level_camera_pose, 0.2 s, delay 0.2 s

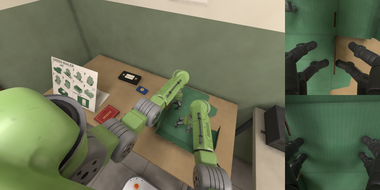R 285 767 351, 0 100 1, -86 0 51, 110, tips 18 -63 146, 18 63 147, -18 63 147, -18 -63 146. L 207 718 516, 0 100 0, -86 0 52, 59, tips 18 38 147, 18 -37 147, -18 -14 140, -18 14 140. Base. Camera 783, 0 77 64, 100 0 0
R571692338500600501414500551110t500500500i500500500m500500500r500500500 L552679379500600500414500552059t500500500i500500500m500500500r500500500 B500500500

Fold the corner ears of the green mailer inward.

R571695337500600500414500551095t500499501i500494501r500507502 L552680379500600499414500552059m500518494r500482495
